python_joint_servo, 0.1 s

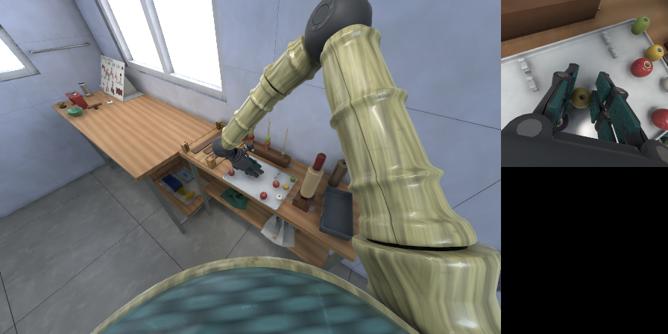R joints 122 1 34 105 105 73 -19, 687 -96 38, 9 -64 -77, -99 -15 1, 28. Torso joints 572. Head -6 46. Camera 131 -8 642, 69 -7 -72, -10 -99 0
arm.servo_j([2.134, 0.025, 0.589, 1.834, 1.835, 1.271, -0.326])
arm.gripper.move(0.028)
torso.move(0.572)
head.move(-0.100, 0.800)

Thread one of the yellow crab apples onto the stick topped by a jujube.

arm.servo_j([2.139, 0.026, 0.592, 1.834, 1.839, 1.274, -0.329])
arm.gripper.move(0.024)
